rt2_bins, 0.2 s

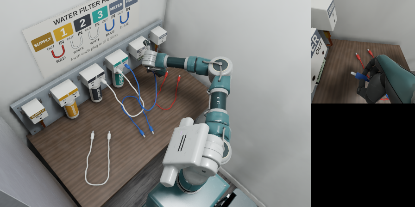R 594 -421 915, 40 6 -91, -37 -90 -22, 3, tips 18 34 106, 18 59 108, 6 45 62, -10 43 55, -22 41 50. Base. Camera 29 258 1916, 34 -45 -83, -71 -70 9

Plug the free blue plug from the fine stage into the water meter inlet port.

0 139 132 145 133 128 161 255 128 128 128 128 128 128 128 128 128 128 128 128 128 128 128 128 128 128
